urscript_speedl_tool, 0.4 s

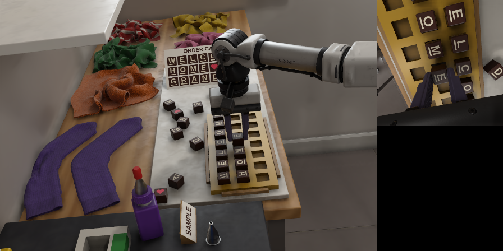R 40 616 903, 0 100 0, -100 0 1, 25. Camera 671, -7 54 84, 99 12 0

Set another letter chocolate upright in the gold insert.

speedl(in_tool([0.000, 0.000, 0.011, 0.00, 0.00, 0.00]), a=5)
rq_move(203)
